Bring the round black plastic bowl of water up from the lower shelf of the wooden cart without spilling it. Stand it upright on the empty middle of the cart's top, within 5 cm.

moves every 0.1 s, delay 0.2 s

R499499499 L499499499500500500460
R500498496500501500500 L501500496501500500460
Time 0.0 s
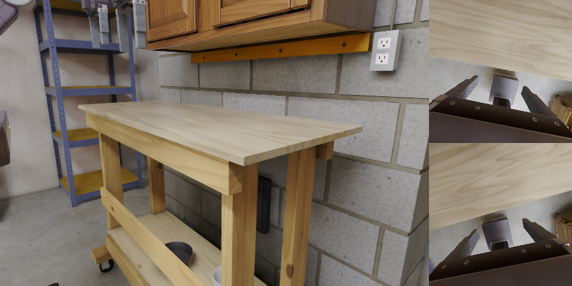C514 R447482435500600500559500419110e403435394 L403474494500600500559500419110e356439467

R501496492500502500500 L504501492502500500460
R503492482500505500500 L509504482505501499460
R504488471500509500500 L514507471508501499475
R504484462501511500500 L516511461510502498500
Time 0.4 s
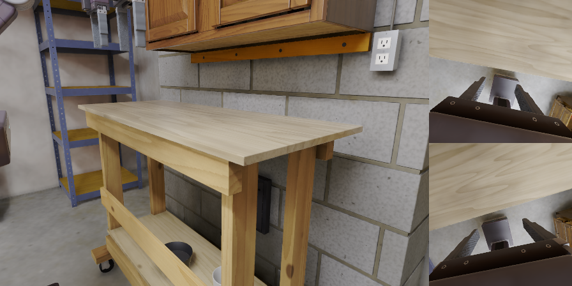C514 R448481432500600500556500417110e403435393 L405475491500600503559503419066e355437463

R503483456501513500500 L516515457512502497500
R501482454500514500500 L513519457512503496500
R498482454499515500500 L509522457512503496500
R496484457499514500500 L506523460511503495500
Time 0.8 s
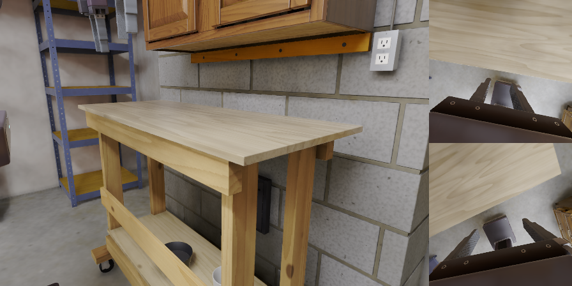C514 R449474414500600502540502408110e399430383 L412481474503598520557515419050e349431450

R494486461500513500500 L503523463510504495500
R493488469499510500500 L500519471507504495500
R494492480499507500500 L499513481504502496500
R496496490499504500500 L499506491502501498500
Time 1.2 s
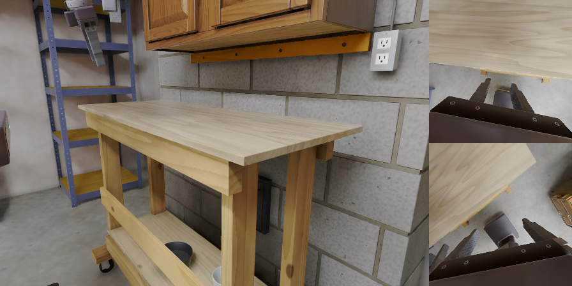C514 R448468399500600502523502403110e395428378 L413490460510594534554524419050e344429443

hold
R499499500 L500500500
hold
hold
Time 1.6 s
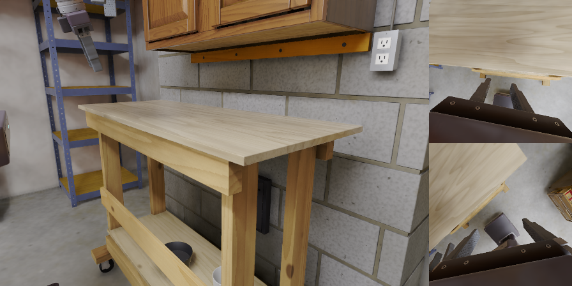C514 R447467395500600501519501402110e393427375 L413493456513592537554525419050e342428441

hold
hold
R498499501 L498499501
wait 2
R499499500
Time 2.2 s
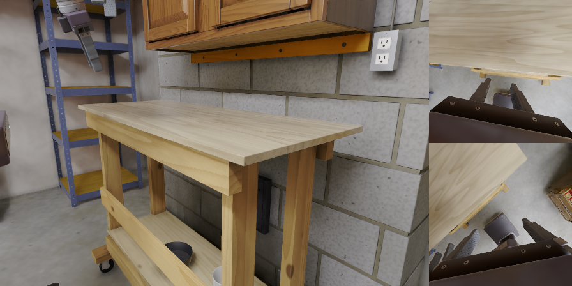C514 R446467395500600501519501402110e393427376 L413493456513592537554525419050e342428441

hold
L499500500
R499501500 L499501500
R499504500e499505500 L499504500e500505500
R499508500e500510500 L499508500e500510500
R499511500e500513500 L499512500e500513500
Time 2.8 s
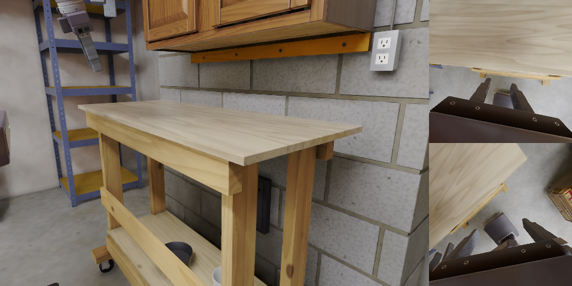C514 R446467395500600501519501402110e393427375 L413493456513592537554525419050e342428441

R499514501e500515500 L499514501e500515500
R499517501e500518500 L499517501e500518500
R499520500e499520500 L499520500e500520500
R499523500e498520499 L499523500e500521500
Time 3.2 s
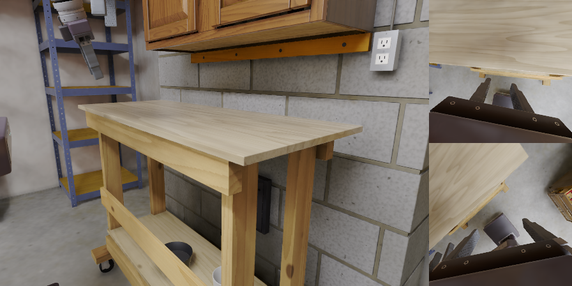C514 R446474395500600501519501402110e393434375 L413500456513592537554525419050e342435441

R499524500e497520499 L499525500e500521500
R499523501e498520499 L499523500e500521500
R499520500e499520500 L499520500e500521500
R499519500e500521500 L499519500e500521500
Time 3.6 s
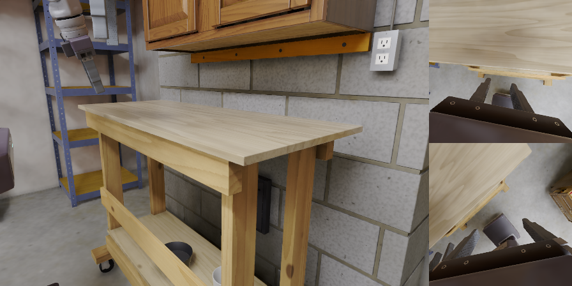C514 R446484395500600501519501402110e392443375 L413510456513592537554525419050e342444441

R499520500e499521500 L499521500e500521500
R499520501e500521500 L499520501e500521500
R499519501e500521500 L499519501e500521500
R499520500e500521500 L499520500e500521500
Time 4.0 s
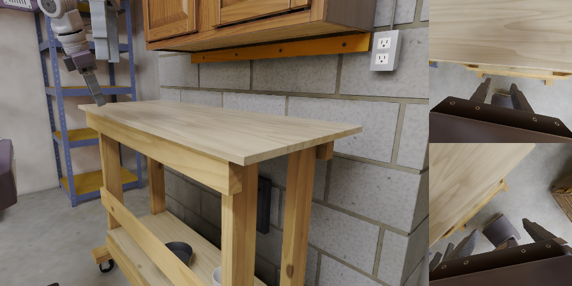C514 R446492395500600501519501402110e392450375 L413518456513592537554525419050e342451441

R499520500e500521500 L499520500e500521500
R500521500e499521500 L500521500e500521500
R500520500e499521500 L500520500e500521500
R499519500e500521500 L499520500e500521500
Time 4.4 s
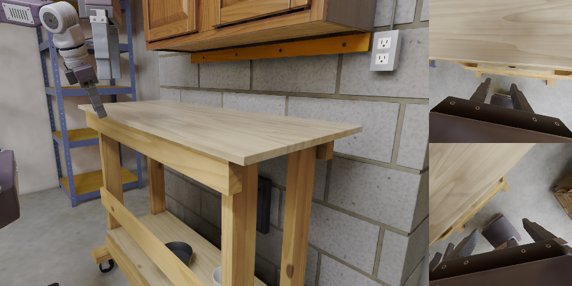C514 R446502395500600501519501402110e392461375 L413528456513592537554525419050e342462441

R499519500e500521500 L499519500e500521500
R499521501e499521500 L499521500e500521500
R499521501e499521500 L499521501e500521500
R499520500e499521500 L499520501e500521500
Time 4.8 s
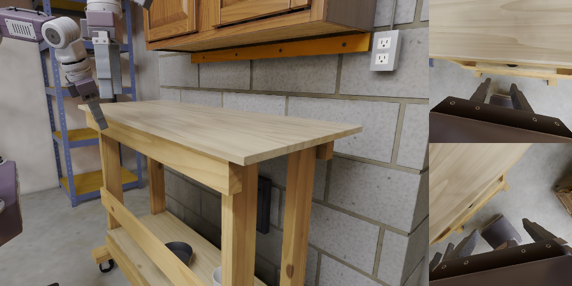C514 R446511395500600501519501402110e392470375 L413537456513592537554525419050e342471441

R499519500e500521500 L499519500e500521500
R499519500e500521500 L499519500e500521500
R499519500e500521500 L500520500e500521500
R499521500e499521500 L500521500e500521500
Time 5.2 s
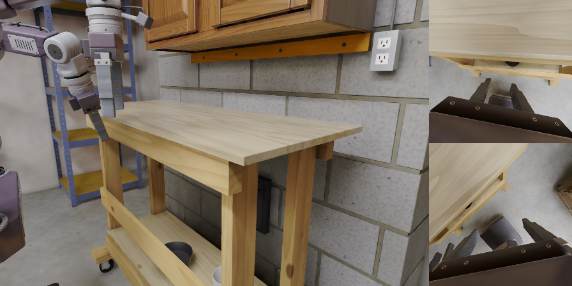C514 R446520395500600501519501402110e392479375 L413546456513592537554525419050e342480441

R500521500e499521500 L499521500e500521500
R500520500e500521500 L499520500e500521500
R499519500e500521500 L499519500e500521500
R499520501e499521500 L499520500e500521500
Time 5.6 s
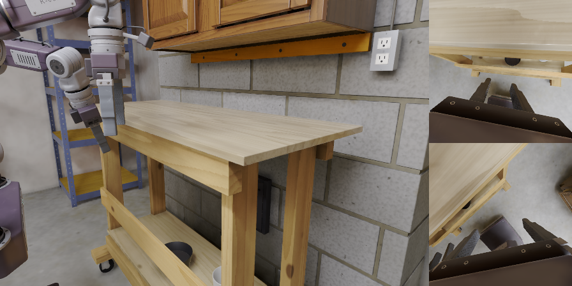C514 R446528395500600501519501402110e392485375 L413554456513592537554525419050e342486441

R499519501e500521500 L499520501e500521500
R499520500e499521500 L500521501e500521500
R499521500e499521500 L500521500e500521500
R500521500e499521500 L499521500e500521500
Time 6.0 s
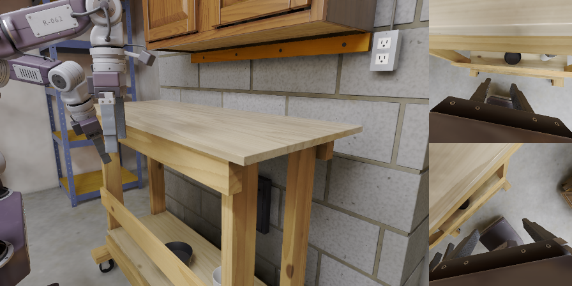C514 R446536395500600501519501402110e392494375 L413562456513592537554525419050e342495441

R500520500e500521500 L499520500e500521500
R499519500e500521500 L499519500e500521500
R499520500e499521500 L500520500e500521500
R499520501e499521500 L500520500e500521500
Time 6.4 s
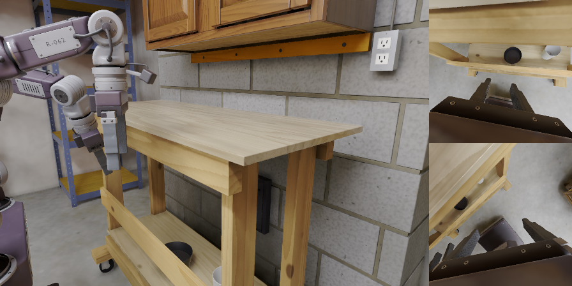C514 R446545395500600501519501402110e392503375 L413571456513592537554525419050e342504441

R499519501e500521500 L499520500e500521500
R499519500e500521500 L499520500e500521500
R500520500e500521500 L499520500e500521500
R500521500e499521500 L500520501e500521500
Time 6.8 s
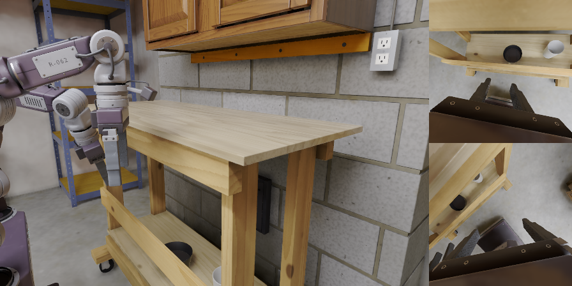C514 R446554395500600501519501402110e392512375 L413580456513592537554525419050e342513441

R500519500e500521500 L500519501e500521500
R499516500e501521500 L499516500e500521500
R499512500e502520501 L499513500e500519500
R499509501e501514501 L499510500e500514500
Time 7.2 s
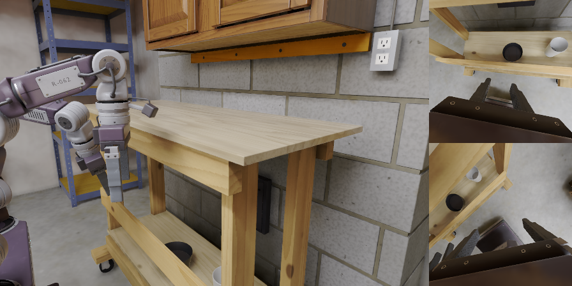C514 R446563395500600501519501402110e393523375 L413589456513592537554525419050e342524441

R500506501e500508500 L499506500e500508500
R500503500
L500501500
R499500500
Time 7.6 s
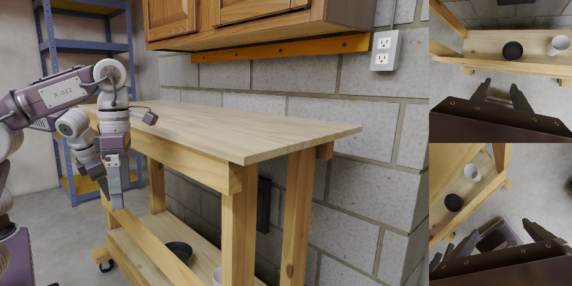C514 R446566395500600501519501402110e393527376 L413592456513592537554525419050e342528441

hold
hold
L505503502502500499500
L512507503504500499500
L523514505507501498500
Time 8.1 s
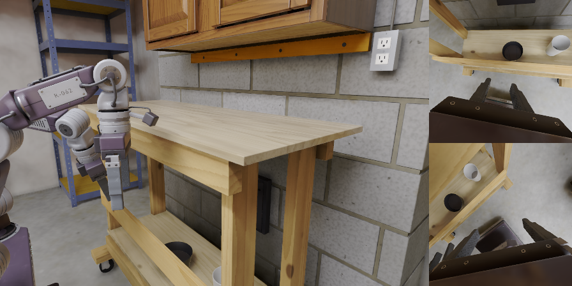C514 R446566395500600501519501402110e393527376 L413592456513592537554525419050e342528441

L534519508509502496500
L541523509510503495500
L545526509511504495500
L546527509510505495500
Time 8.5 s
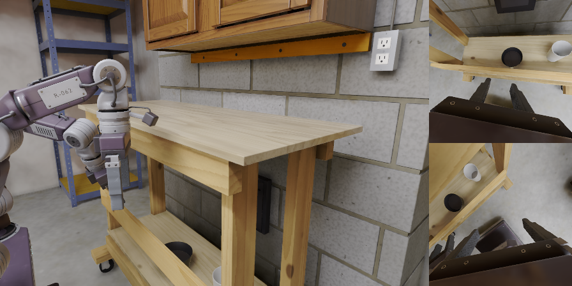C514 R446566395500600501519501402110e393527376 L422598459516588545554530421050e350531439

L545528510508506495500
L544529512507506496500
L543531514505507497500
L541532516503507497500
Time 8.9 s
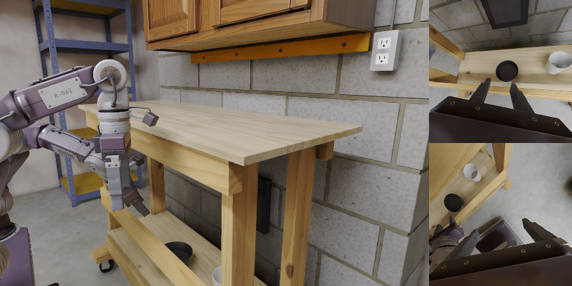C514 R446567395500600501519501402110e393527376 L441609463523580555551538423050e364541436

L539531519502507498500
L536531524500507499500
L534530528497506499500
L530528533493506498500
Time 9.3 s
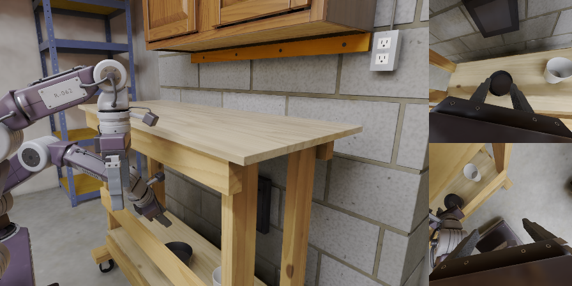C514 R446567395500600501519501402110e393527375 L459623469530576557545542421050e377554438

L526526537491507498500
L519524541488508498500
L512524543486509499500
L504524542485510498500
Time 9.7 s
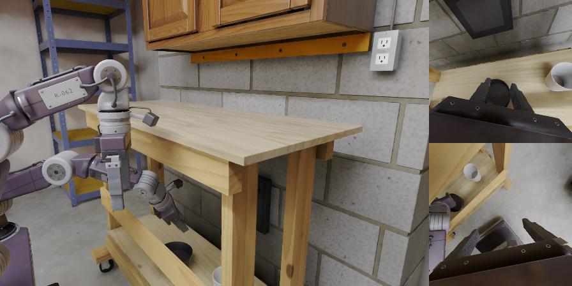C514 R447567395500600501519501402110e393527375 L472636482535581548538534414050e386567447

L497524539484510497500
L490524534484511497500
L485525528485511496500
L480526522485511495500
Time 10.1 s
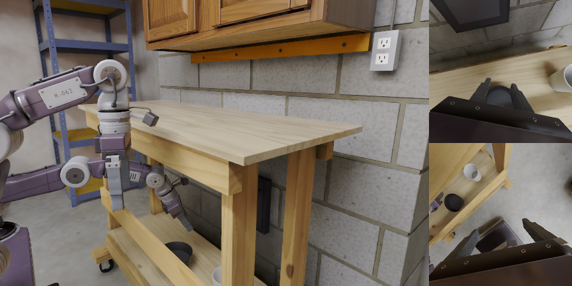C514 R446567395500600501519501402110e393527375 L474647499541588524526514405050e386576465

L477525517486510494500
L474524512487509492500
L473521509488507491500
L478515506491504493500
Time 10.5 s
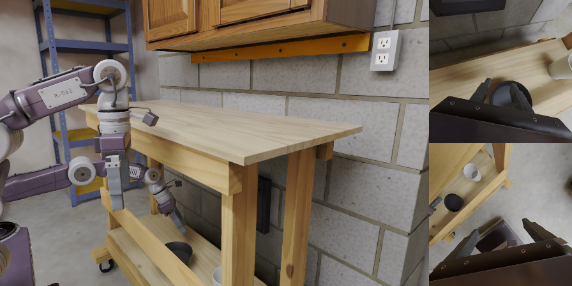C514 R446567395500600501519501402110e393527375 L465659510549587495509489401050e379580483

L486509503495502496500
L493503500498501498500
L497500499
hold
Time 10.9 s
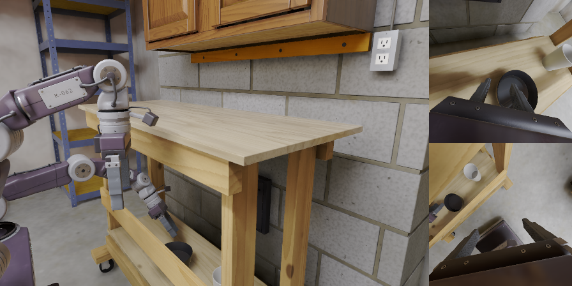C514 R446567395500600501519501402110e393527375 L457665512556581483503477403050e375580489

hold
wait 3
L501499499
hold
hold
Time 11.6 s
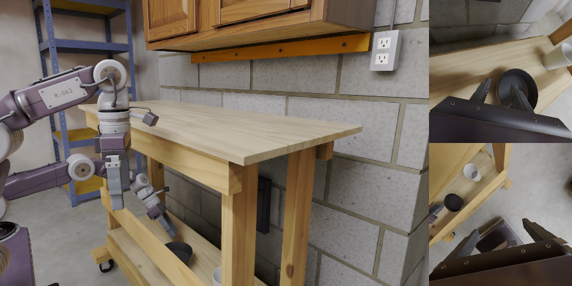C514 R446567395500600501519501402110e393527375 L457665512556581482503477403050e375580489

hold
L501506498
L502513497500501499500
L504519495
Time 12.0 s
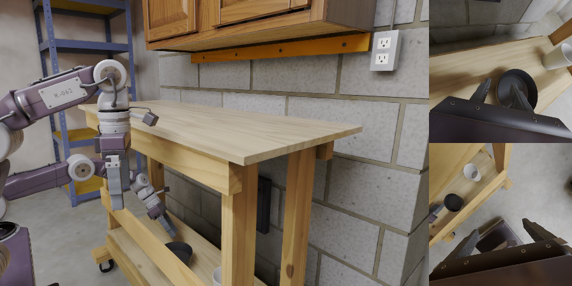C514 R446567395500600501519501402110e393527375 L457665512556581482503477403050e375580488

L506521495
L506520495
L505517496500500500486
L504513497
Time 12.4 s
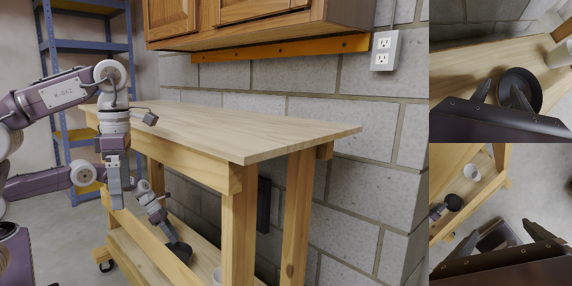C514 R446567395500600501519501402110e393527375 L459674510557580482501477403050e377589488

L503509497
L502504498
hold
hold
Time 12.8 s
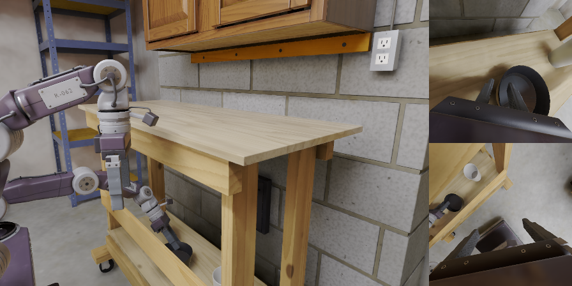C514 R446567395500600501519501402110e393527375 L461679509556580482501477403036e377593488

L499499500500500500464
hold
hold
hold
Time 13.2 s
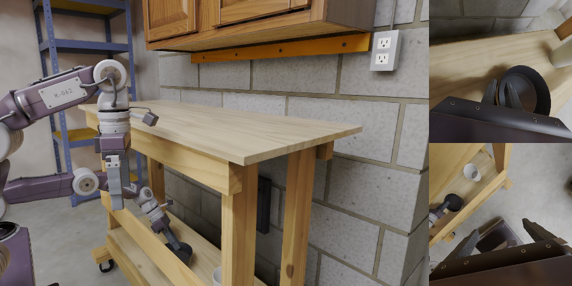C514 R446567395500600501519501402110e393527375 L461680509556581482501477403007e378594488

hold
hold
hold
L500496500
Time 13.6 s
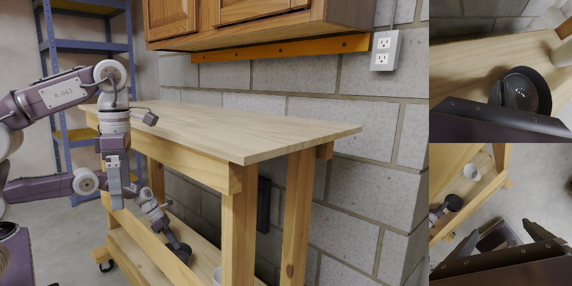C514 R446567395500600501519501402110e393527375 L461680509556581482501477403007e378594487

L501493500
L501488501500499499500
L501484501
L502481501499498500500
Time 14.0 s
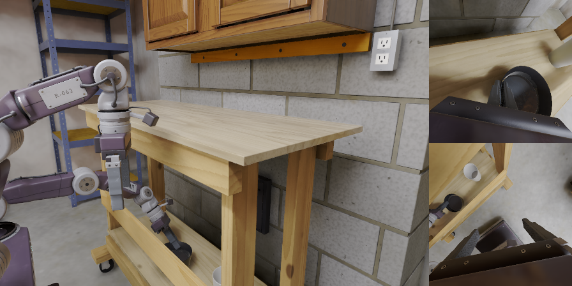C514 R446567395500600501519501402110e393527375 L461678509556581482501478403007e378592487

L502482501499498500500
L502486501499498500500
L501491501
L500494500
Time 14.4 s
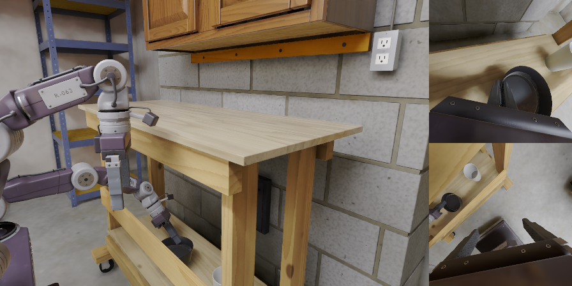C514 R446567395500600501519501402110e393527375 L462672509557581484504477403007e378588487

L500496500499500499500
hold
hold
hold
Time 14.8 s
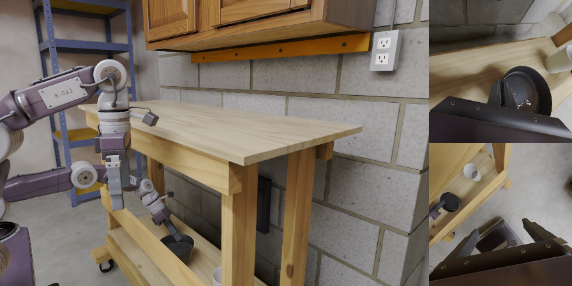C514 R446567395500600501519501402110e393527375 L462670509557580484505477403007e377587487

hold
L500495500500499500500
L501491501500498500500
L504483502499496500500
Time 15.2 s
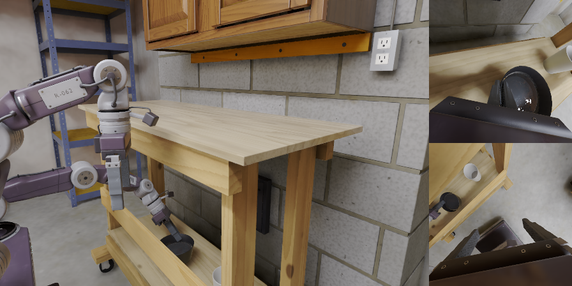C514 R446567395500600501519501402110e393527375 L462670510557580484505477403007e377587487

L507477503499494500500
L509470504499491500500
L510467504499487500500
L509468502499484500500
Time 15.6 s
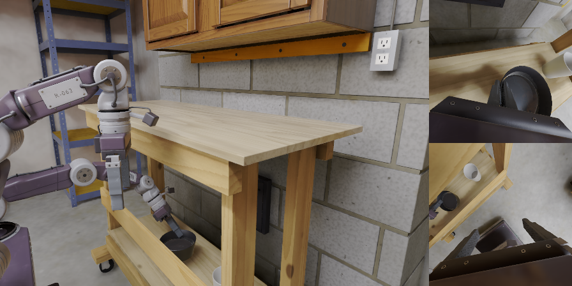C514 R446567395500600501519501402110e393527375 L465663511558581488512477403007e378581485

L506471501500483500500
L501475498500483500500
L496478495499482500500
L491482492499482500500
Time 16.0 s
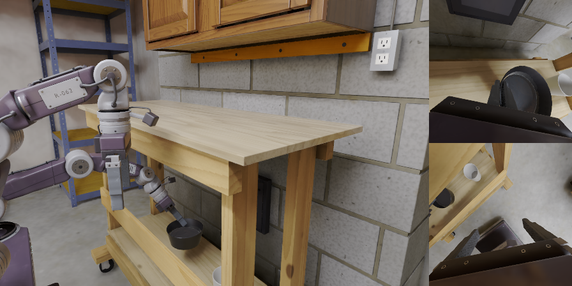C514 R446567395500600501519501402110e393527375 L468652512559581500531477408007e378573481

L486484489499482500500
L483485487499482500500
L481486485499482500500
L479486483499483500500
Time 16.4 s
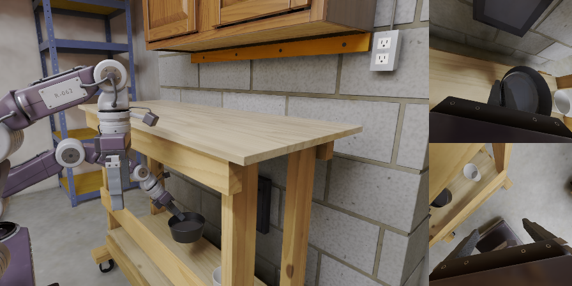C514 R446567395500600501519501402110e393527375 L465645509557581516554478419007e375560473

L478485481499483500500
L477483480499482500500
L476480481499481500500
L474475482499482500500
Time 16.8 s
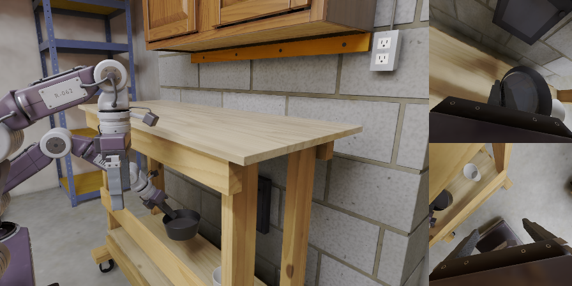C514 R446567395500600501519501402110e393527376 L455638501550581531575478438007e370547461

L474470482499482500500
L475467483500483500500
L476465483500485500500
L476464484499488500500
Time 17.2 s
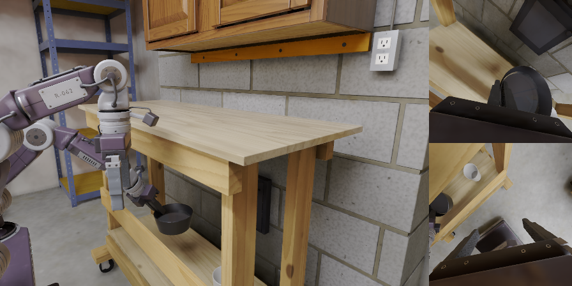C514 R446567395500600501519501402110e393527376 L445627493540581543589477460007e362539452

L475465483499490500500
L474466483500491500500
L474467482500493500500
L473469480499495500500
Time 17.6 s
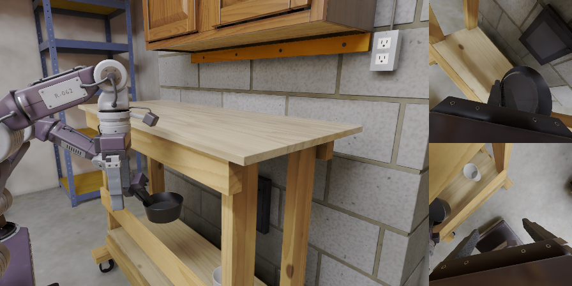C514 R446567395500600501519501402110e393527376 L436614487534581548594477473007e355534448

L471471479499496500500
L469473479500497500500
L468475478
L467477477
